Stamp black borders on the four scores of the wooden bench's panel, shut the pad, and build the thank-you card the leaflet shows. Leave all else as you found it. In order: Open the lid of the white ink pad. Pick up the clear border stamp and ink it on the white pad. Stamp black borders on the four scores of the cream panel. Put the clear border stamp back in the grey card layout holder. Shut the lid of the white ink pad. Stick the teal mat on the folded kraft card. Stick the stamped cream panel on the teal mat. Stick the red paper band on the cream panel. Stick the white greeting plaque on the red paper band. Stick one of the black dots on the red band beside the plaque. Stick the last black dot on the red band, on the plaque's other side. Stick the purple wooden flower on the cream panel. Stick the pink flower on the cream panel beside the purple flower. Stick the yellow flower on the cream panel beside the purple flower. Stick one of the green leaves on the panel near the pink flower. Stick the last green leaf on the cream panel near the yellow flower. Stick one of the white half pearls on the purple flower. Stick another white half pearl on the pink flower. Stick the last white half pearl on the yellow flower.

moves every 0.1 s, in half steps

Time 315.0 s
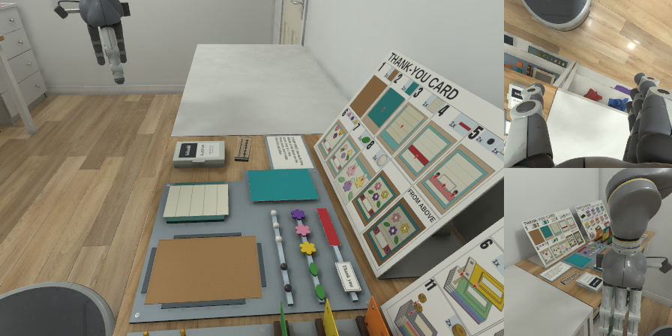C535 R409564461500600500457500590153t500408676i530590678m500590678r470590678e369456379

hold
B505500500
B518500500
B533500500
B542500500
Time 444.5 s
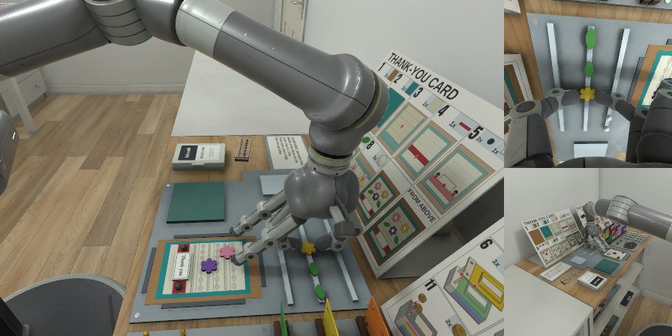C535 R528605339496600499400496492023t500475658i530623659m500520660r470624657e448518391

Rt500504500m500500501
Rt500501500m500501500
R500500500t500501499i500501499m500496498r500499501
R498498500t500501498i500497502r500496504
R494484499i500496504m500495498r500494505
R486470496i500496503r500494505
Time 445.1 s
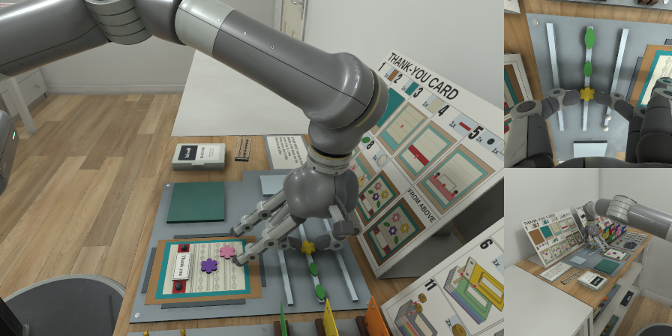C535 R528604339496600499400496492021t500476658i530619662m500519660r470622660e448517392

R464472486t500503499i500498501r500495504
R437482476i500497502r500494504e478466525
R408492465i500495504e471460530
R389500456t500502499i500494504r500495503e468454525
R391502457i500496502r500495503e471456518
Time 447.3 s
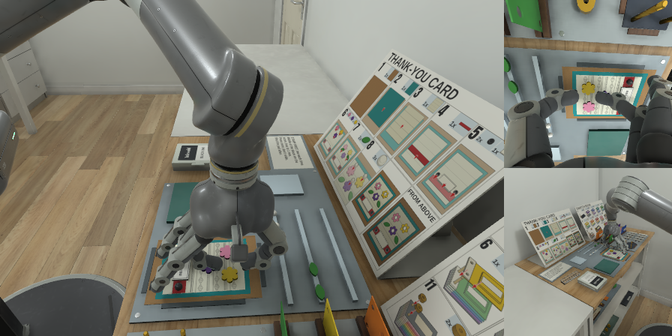C535 R496600326496600499400496492027t500473658i530610668m500523660r470611667e438501399

R560484503i500513491r500512491
R588496506i500510492r500510492
R604498508i500506495r500507495
R604500508i500504496r500504497
R592502506
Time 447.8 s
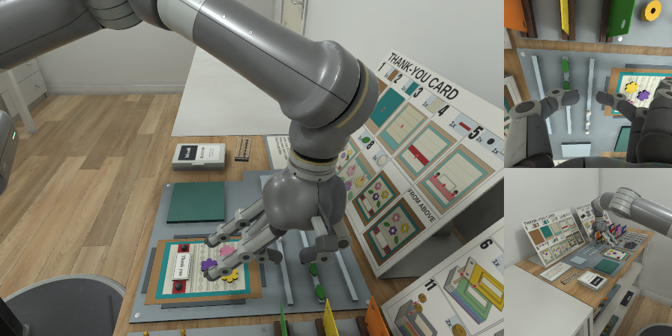C535 R521599328494600499400494492026t500474658i530622660m500523660r470624658e447511389

R564508504i500503497
R536514502i500505496
R516510500r500501499
R508504501i500503497
hold
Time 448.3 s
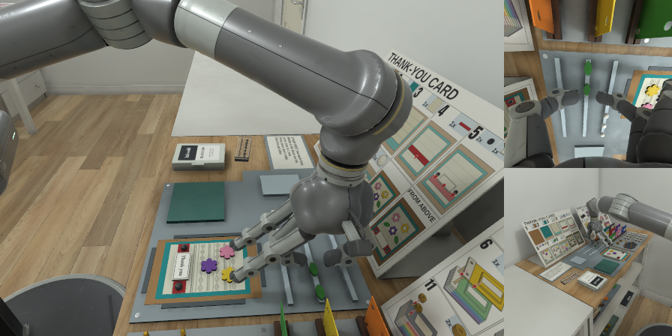C535 R529601328495600499400495492026t500474658i530625657m500523660r470624658e451517383

hold
R500500500
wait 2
R498508500t500505500m500494500
R498516500
R500518500t500505500m500494500
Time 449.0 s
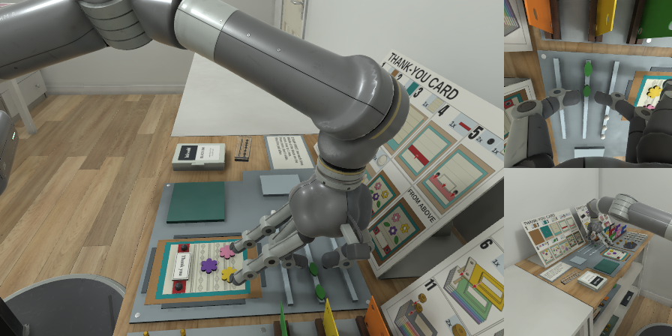C535 R529603328496600499400496492019t500477658i530625657m500519661r470624658e451518383

R500512500t500504500m500494500
R500508500m500494500
Rt500503500m500494500
R500502500t500504500m500494500
Rt500504499m500499499
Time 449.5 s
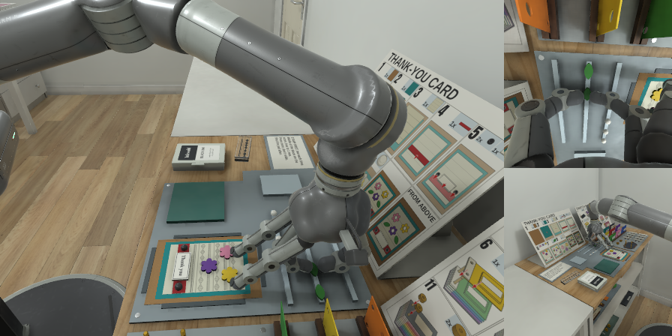C535 R529605328496600499400496492008t500482658i530625657m500512661r470624658e451519383

Rt500505499
Rt500500499m500497498r500501499
Rt500501498i500496504m500494497r500499501
R498498500i500493506m500493497r500496503
R494486501t500502499i500493506m500495498r500495504
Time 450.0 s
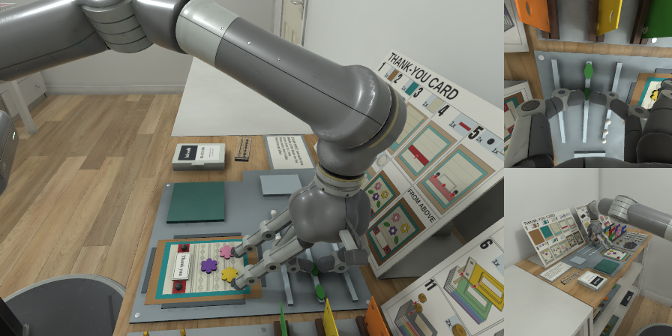C535 R529605328496600499400496492006t500482658i530622660m500512660r470621660e451519383

R488472502500498500500i500494505r500495504
R467472505500490500500i500494505r500493505
R442480511500482500500e475460543
R416490519500474500500i500498501r500495504
R395498522500466502500t500503498i500501499r500495503
